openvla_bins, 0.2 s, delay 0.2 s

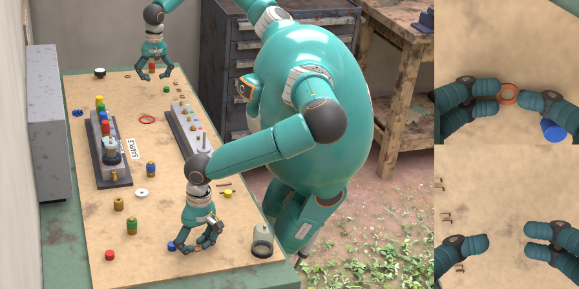R -220 -230 2056, -4 85 52, -96 10 -25, 32, tips 0 -25 130, 12 24 131, -12 24 131. L -49 257 1434, -4 85 52, -78 29 -55, 15, tips 0 18 129, 12 -13 130, -12 -14 130. Base. Camera 973, 5 -85 -52

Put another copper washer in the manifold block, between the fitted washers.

105 112 160 128 128 128 65 128 128 128 128 128 128 128 128 128 128 128 128 128 128 128 0 128 128 128 128 129 128 128 129 128 128 128 128
